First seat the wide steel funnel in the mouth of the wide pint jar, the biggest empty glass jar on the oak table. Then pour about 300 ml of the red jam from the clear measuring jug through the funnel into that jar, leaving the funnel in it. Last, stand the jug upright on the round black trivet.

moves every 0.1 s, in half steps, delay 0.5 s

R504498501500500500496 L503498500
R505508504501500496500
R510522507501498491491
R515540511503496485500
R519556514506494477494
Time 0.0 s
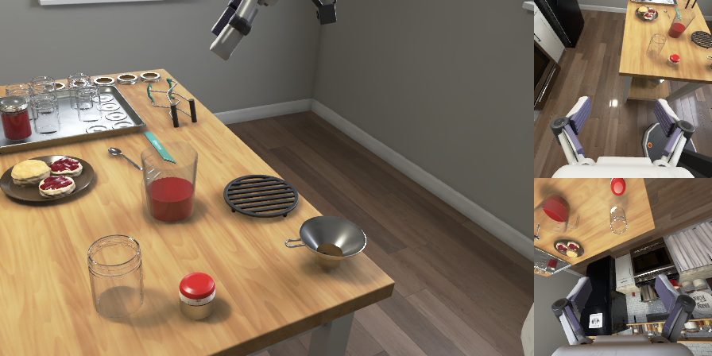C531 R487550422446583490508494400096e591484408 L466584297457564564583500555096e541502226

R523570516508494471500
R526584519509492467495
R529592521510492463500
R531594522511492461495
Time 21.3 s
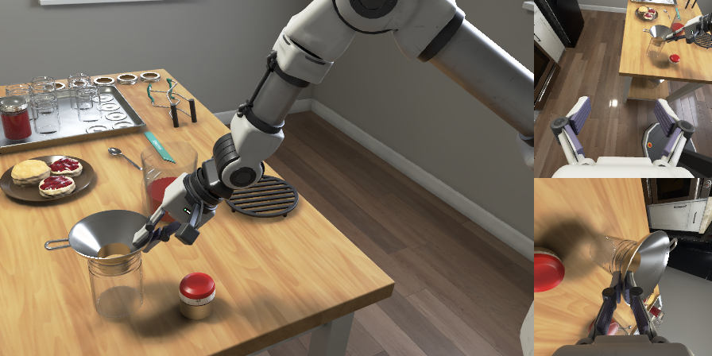C531 R460634419433574500426433494010e535525409 L466584297457564564583500555096e541502226

R512490501
R519480501
R526472502
R529470504497502500500
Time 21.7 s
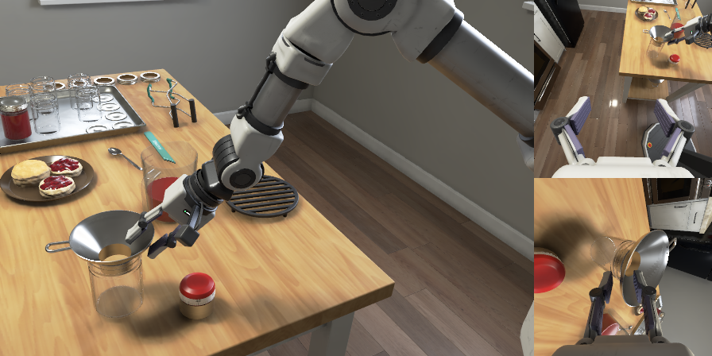C531 R460634419433574500426433494034e535525409 L466584297457564564583500555096e541502226

R531472508493506503500
R529474514489510505500
R522484521484516506500
R514494525481520506500
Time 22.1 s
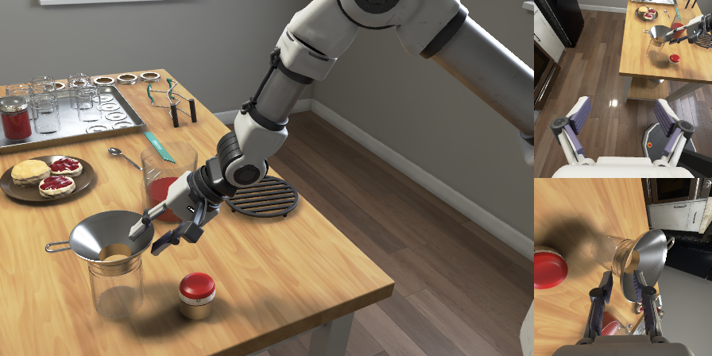C531 R463631419433574500426433494034e538522409 L466584297458564564583500555096e541502226

R506502529477524508500
R502508531474526508500
R501510533473526510500
R501510533473526510500
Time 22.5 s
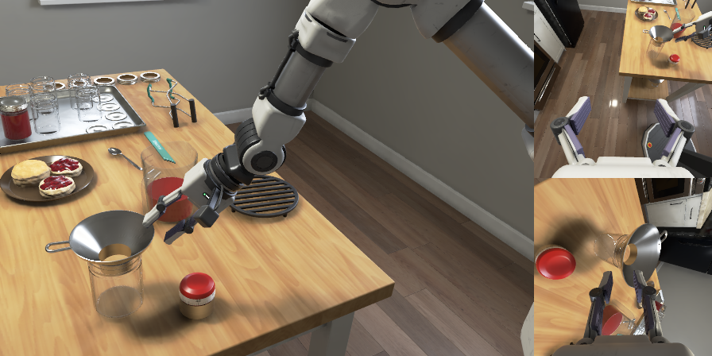C531 R468626422431572500428431504034e542517413 L466584297457564564583500555096e541502226

R499510532474528508500
R499510532474528508500
R499508532476528510500
R502510531476526510500
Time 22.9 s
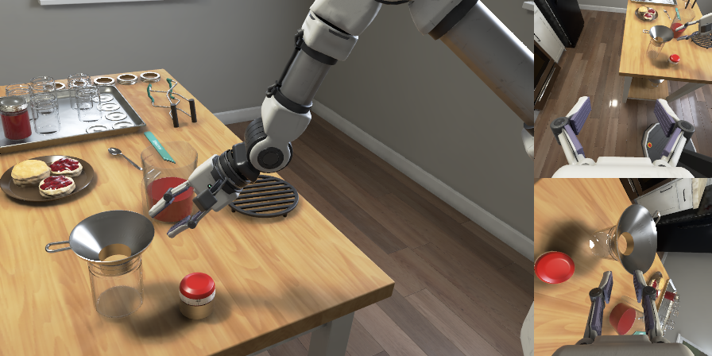C531 R468627428427568500435430528034e543520421 L466584297458564564583500555096e541502226

R502510531473526510500
R499510532473526510497
R501510533474528508500
R501510533474528508500
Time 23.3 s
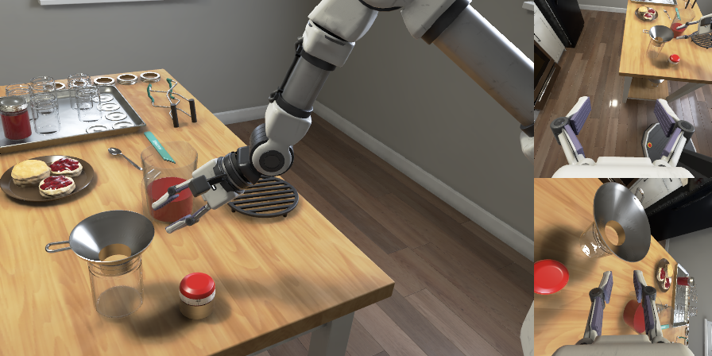C531 R467630435422563503449434555034e543524427 L466584297457564564583500555096e541502226

R499508532474528508500
R501510530475528511500
R502510531475528511500
R501510533473528510500
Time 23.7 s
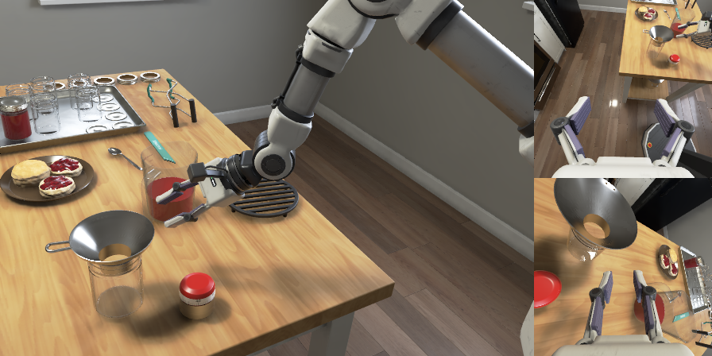C531 R467632441419559506465444575031e543528433 L466584297457564564583500555096e541502226

R501510533474526508500
R501510533474526508500
R502510531474526508500
R501510530474528508500
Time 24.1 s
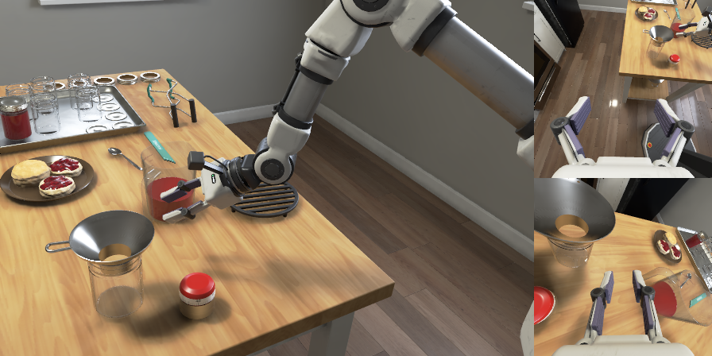C531 R467634447417555511482456588031e543532437 L466584297457564564583500555096e541502226

R499510532476528510500
R501508530476526510500
R502508528477524508500
R502506524481520506500
